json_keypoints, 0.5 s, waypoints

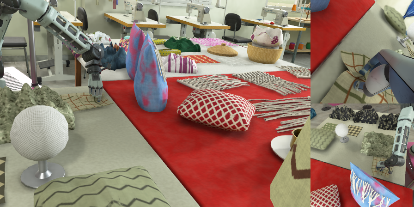R 762 258 12, 0 0 -100, 91 -41 1, 3, tips 12 28 103, 13 51 104, 5 37 59, -8 34 52, -18 34 47. Camera 1865 -458 542, -66 65 -38, 67 73 9
{"arm": {"points": [761.3, 258.6, 131.7, 751.0, 262.9, 11.6, 772.4, 253.3, 11.7], "thumb": [11.6, 27.7, 103.2], "index": [13.1, 51.0, 104.3], "middle": [5.5, 36.6, 59.0], "ring": [-8.2, 34.5, 52.2], "little": [-18.2, 33.7, 47.1]}}

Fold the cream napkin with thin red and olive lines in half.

{"arm": {"points": [761.7, 289.6, 127.8, 749.5, 293.1, 7.7, 775.2, 284.9, 7.9], "thumb": [12.8, 25.0, 103.9], "index": [12.4, 52.4, 104.9], "middle": [5.5, 36.5, 61.1], "ring": [-8.2, 33.5, 54.4], "little": [-17.7, 33.0, 48.8]}}
